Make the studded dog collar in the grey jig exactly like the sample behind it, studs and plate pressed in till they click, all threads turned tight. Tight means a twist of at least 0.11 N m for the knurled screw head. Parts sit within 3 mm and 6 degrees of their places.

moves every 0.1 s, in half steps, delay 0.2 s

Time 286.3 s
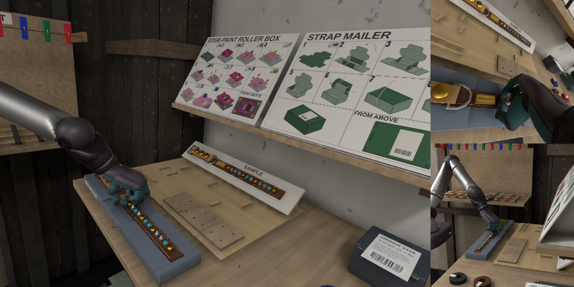C518 R449594394500600500595500533003t518533607i519557608m507545563r490543556l478542551e342509383

R497522495r499501499l500500499e509492496
R497526495e511492495
Rt504526482i506476482
hold
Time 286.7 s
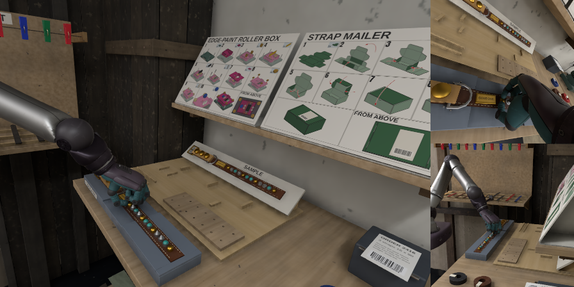C518 R448595394501600501595499533002t518534606i519557608m507545563r490543557l478542552e343509382

hold
R501512497t502520488i504480488
R502502499t500507497i501492497
R502498499t500499500i500501500
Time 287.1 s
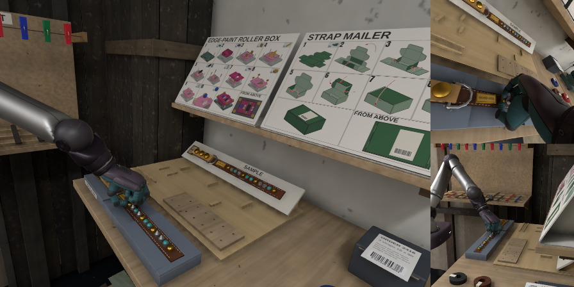C518 R448595394501600501595499533002t518534606i518558607m507545563r489543556l478542551e343508382

R502496499t500497500i500503500
R501488497t500494500i499505500
R501476497t500494500i499506500m500499505r500498503l501498504
R499464498500492500500t499498500m500499506r500499503l500499503
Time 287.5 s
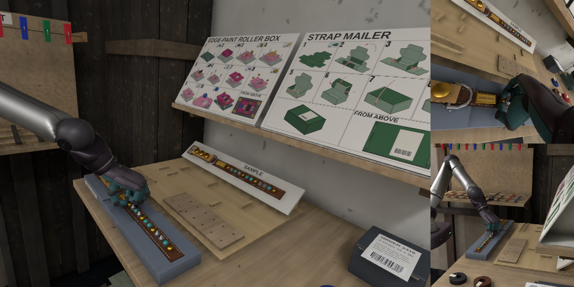C518 R448595394500600500595500533004t518533606i518559607m507545563r489543556l478542551e342509382

R496452498500484500500t499496500i499507500m500500506r500498506l501498505e492480469
R491434497500474500500t498489501i498513500m500500506r500499503l501500503e492466448
R483420496500466500500m499500505r500500502l500500503
R473414499500460500500r500500502l500500502
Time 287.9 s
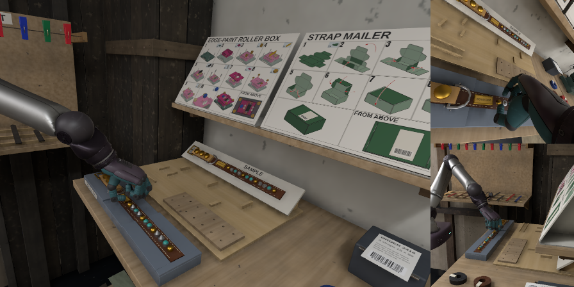C518 R448590394500600500593500536013t517527606i517566607m507544569r490542560l478540554e341508381

R463416498500458500500t500498500m500500502
R463430498500462500500r500500502l501500502
R465448497500470500500r500500502e479486456
R477468498l501500501
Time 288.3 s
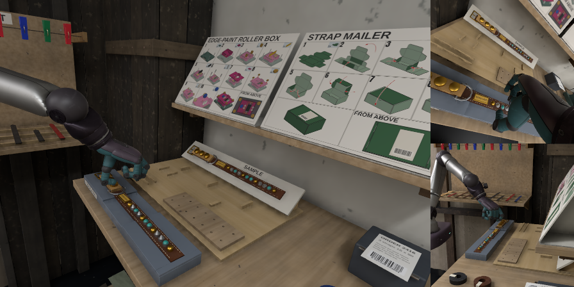C518 R444576394500600500584500555029t516517607i516577607m506544574r490541563l478540558e338503371

R489484498
Rr500499501
hold
hold
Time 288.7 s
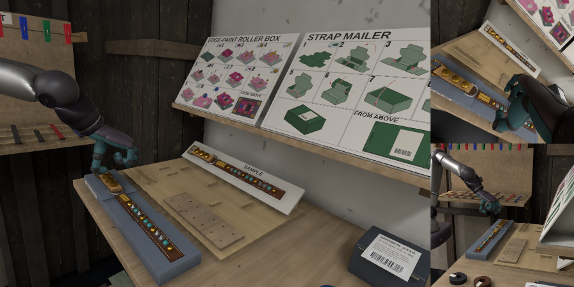C518 R440570394501600500576500565029t516517607i516577607m506544574r490541565l479540559e335501365

hold
hold
hold
hold
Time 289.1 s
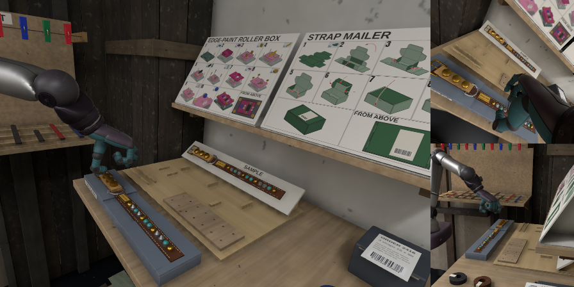C518 R440569394500600500576500565029t516517607i516577607m506544574r490540566l479540559e335501365

hold
hold
hold
hold
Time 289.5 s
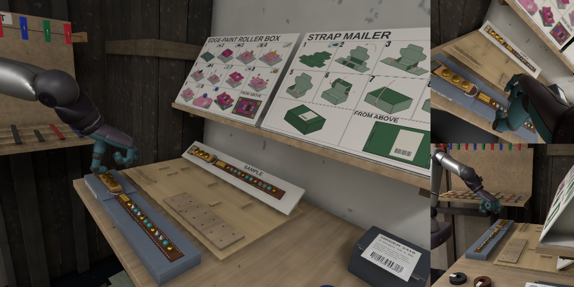C518 R440569394500600500576500565029t516517607i516577607m506544574r490540566l479540559e335501365

done
